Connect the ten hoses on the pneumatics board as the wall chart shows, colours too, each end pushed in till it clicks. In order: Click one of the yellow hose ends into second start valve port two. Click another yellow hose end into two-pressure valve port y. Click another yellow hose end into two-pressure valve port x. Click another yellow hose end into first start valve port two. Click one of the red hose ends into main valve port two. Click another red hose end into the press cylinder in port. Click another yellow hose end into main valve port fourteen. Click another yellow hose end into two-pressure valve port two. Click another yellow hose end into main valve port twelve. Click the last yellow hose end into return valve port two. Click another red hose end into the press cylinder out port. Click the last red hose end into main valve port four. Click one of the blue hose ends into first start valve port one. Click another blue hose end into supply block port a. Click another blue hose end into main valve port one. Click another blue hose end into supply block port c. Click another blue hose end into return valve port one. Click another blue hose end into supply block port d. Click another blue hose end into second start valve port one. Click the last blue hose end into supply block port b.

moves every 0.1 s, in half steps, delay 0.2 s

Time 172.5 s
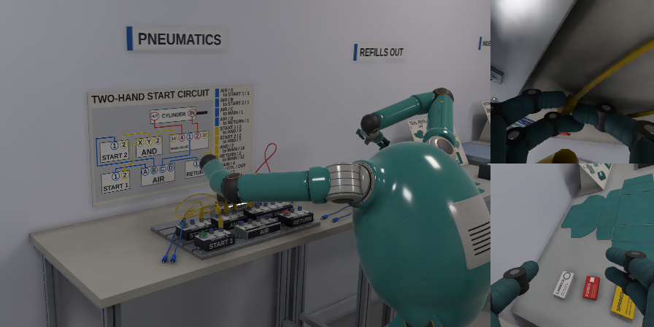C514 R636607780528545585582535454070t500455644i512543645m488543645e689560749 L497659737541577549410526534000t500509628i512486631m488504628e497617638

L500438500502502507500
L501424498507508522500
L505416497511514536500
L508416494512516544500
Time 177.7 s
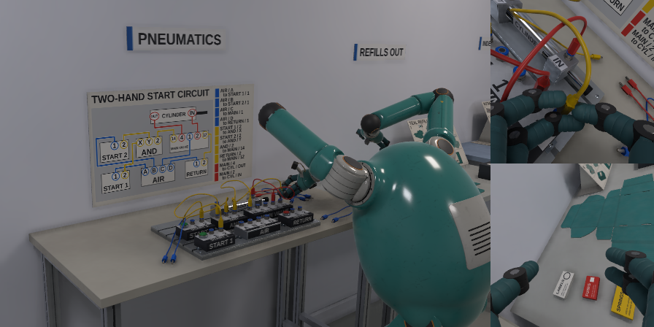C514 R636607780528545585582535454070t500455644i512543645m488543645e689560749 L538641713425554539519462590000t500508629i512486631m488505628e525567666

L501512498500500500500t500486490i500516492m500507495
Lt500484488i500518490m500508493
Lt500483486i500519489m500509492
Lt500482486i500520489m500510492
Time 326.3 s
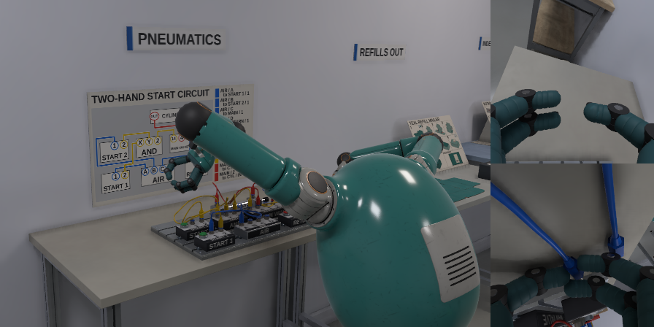C514 R576661702460577450550474418000t500489628i512512630m488499625e668596710 L450607614423557470444463574021t500520630i512481631m488482630e472554562

Rt500517488i500479488
Rt500517488i500478488m500493496
R501502498
R501498498
R500490497
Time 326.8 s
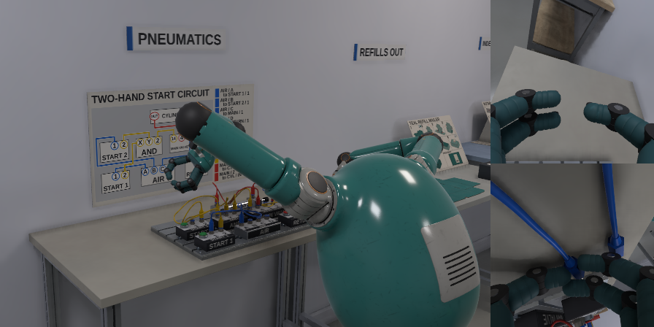C514 R576661702460577450550474418000t500490629i512513631m488498626e668596710 L450607614423557470444463574021t500520630i512481631m488482630e472554562

R498480499t500516488i500479487m500495496
R500470500t500513491i500482489m500497497
R500458500t500509494i500484491m500500499
R500446500t500507495i500486492m500501500
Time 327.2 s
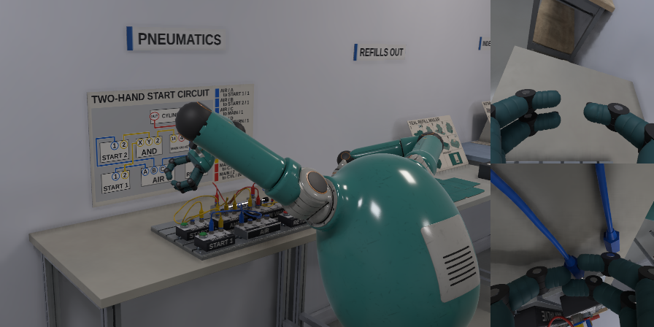C514 R576659701460577450550473418000t500490629i512512632m488497626e668595709 L450607614423557470444463574021t500520630i512481631m488482630e472554562

R500440500507498498500e504470493
R500434503517498496500
R499416507525498492500
R501400511529496491500
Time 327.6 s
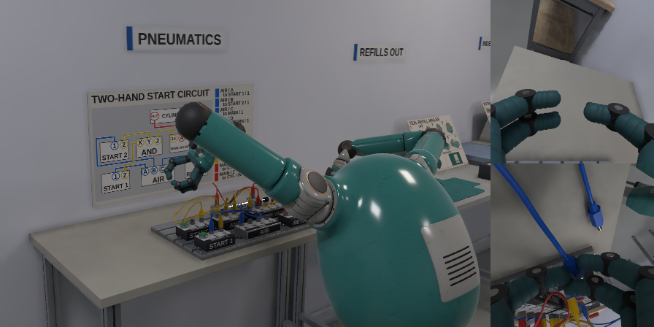C514 R576648701460578452551475417000t500490629i512512632m488499627e670590708 L450606614423557470444463574021t500520630i512481631m488482630e472554562

R504394520533496489500t500509495i500485492
R505398528534496487500
R506400539533494486500t500511493i500484490m500498498
R506404545533494486500t500513491i500483489m500496497
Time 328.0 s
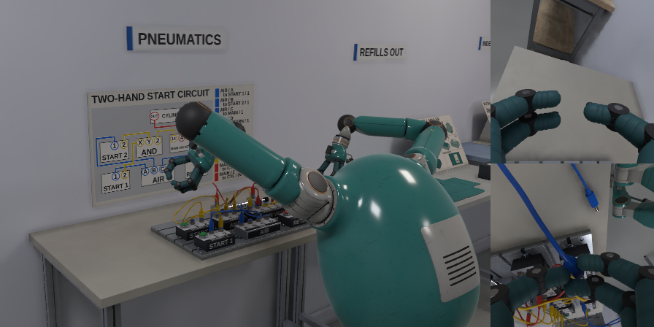C514 R577628705467589469551490415000t500490629i512512632m488499627e669584707 L450607614423557470444463574021t500520630i512481631m488482630e472554563

R507410551533496486500t500515490i500481488m500495497e460472510
R508414559533494486500t500516489i500480487m500494496
R504420566531494485500t500518487i500478486m500493495
R499426572533494483500
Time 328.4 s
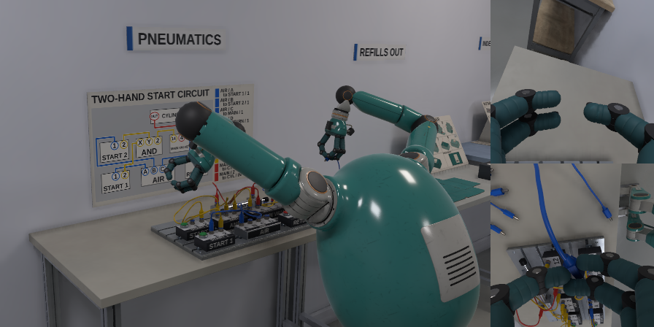C514 R579610713476596489553504416000t500490630i512512632m488498627e661579710 L450607614423557470444463574021t500520630i512481631m488482630e472554563

R479436574534494482500t500518487i500477485m500492495e434460504
R458452564534494482500m500492494e430446496
R434486522535494480500e433446490
R414520477535494480500e428448486
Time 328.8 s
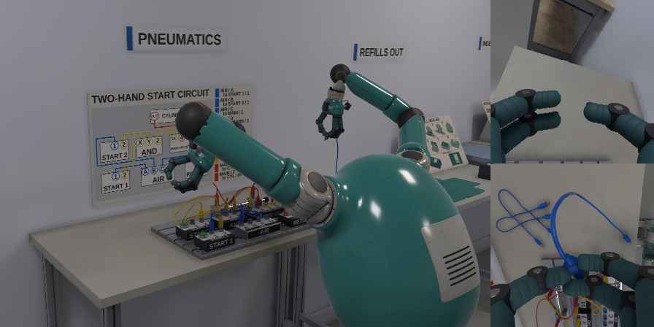C514 R579591730488598514559518421000t500490630i512512632m488498627e648572712 L450607614423557470444463574021t500520630i512481631m488482630e472554563

R410544452535494480500e422454483
R416550444534496479500t500516488i500478485m500494495e413458479
R422556441534496479500t500516489i500478486e401466474
R423560439531494479500t500514490i500479487m500496496e392472466
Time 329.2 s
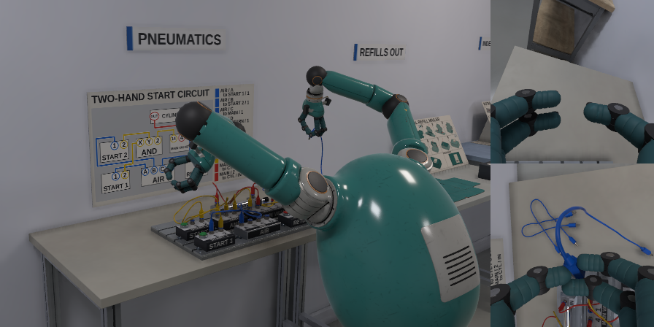C514 R565591731500594535564526428000t500490630i512512632m488497627e632561709 L450607614423557470444463574021t500520630i512481631m488482630e472554563

R426562442529496478500t500511493i500482489m500498498e383480458
R429564445531496476500t500508495i500484491m500500499e373490449
R435570447531496476500e375500440
R441578449529498478500m500500499e374508426
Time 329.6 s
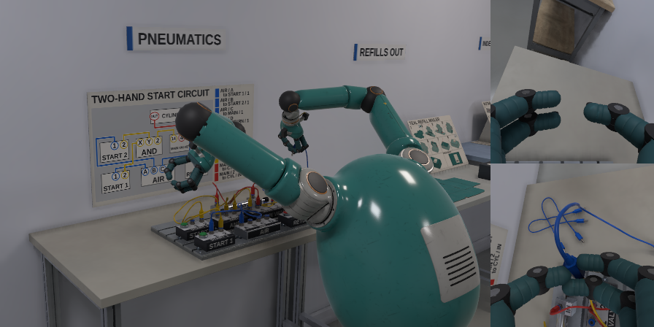C514 R546605717515579559572532439000t500490630i512512632m488497627e609555702 L450606614423557470444463574021t500520630i512481631m488482630e472555562

R447586455528498477500e377526422
R456588462527498478500t500510494i500484490m500498499e390542425
R473574477517500486500t500509494m500499499e427534443
R489552488t500509495i500484491e464522472
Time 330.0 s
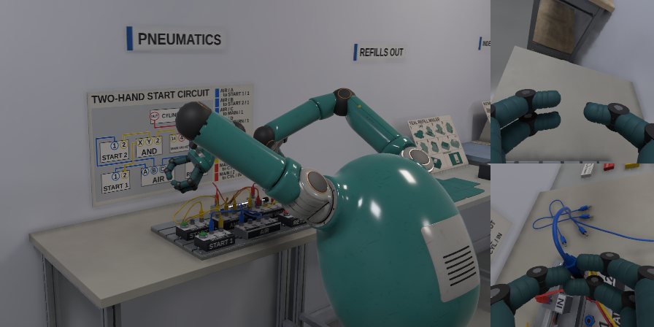C514 R533621707527560575579531447000t500490630i512512632m488498627e581557687 L450607614423557470444463574021t500520630i512481631m488482630e472554563

R498528496t500511493i500483489m500498498
Rt500509495i500484491m500499499
hold
hold
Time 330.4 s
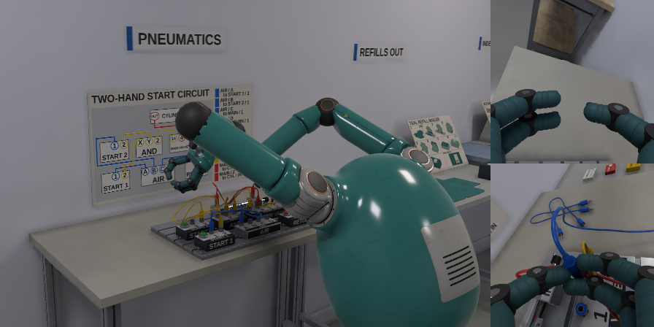C514 R529633704531552580581530449000t500490630i512512632m488498627e570563679 L450606614423557470444463574021t500520630i512481631m488482630e472554562

hold
hold
hold
hold
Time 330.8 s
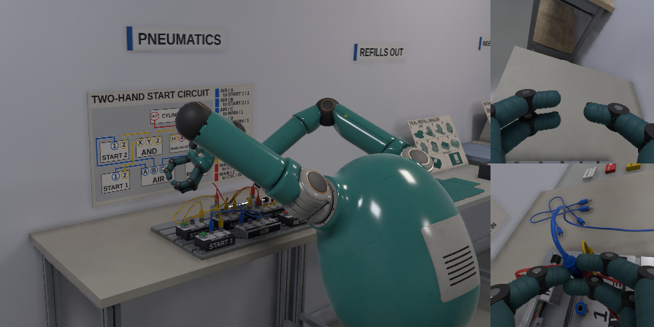C514 R529633704531552580581530449000t500490631i512511632m488498627e571563679 L450607614423557470444463574021t500520630i512481631m488482630e472554562

hold
hold
hold
hold
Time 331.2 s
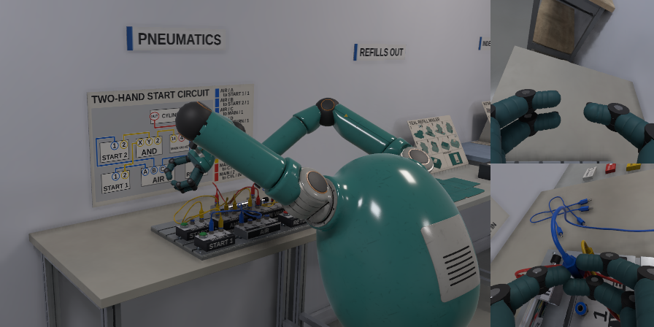C514 R529633704531552580581530449000t500490631i512511632m488498627e571563679 L450607614423557470444463574021t500520630i512481631m488482630e472554563

hold
hold
R488504495510500501500
R476510488518502500500
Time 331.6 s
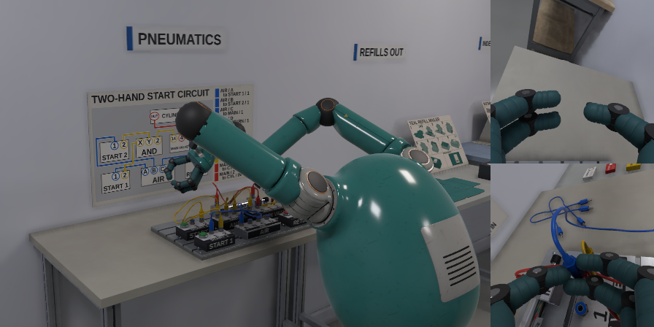C514 R529633704531552580581530449000t500490631i512511632m488498627e571563679 L450607614423557470444463574021t500520630i512481631m488482630e472554563

R472518484520504498500
R476522485516502500500
R485522490508500499500
R491520495503500500500
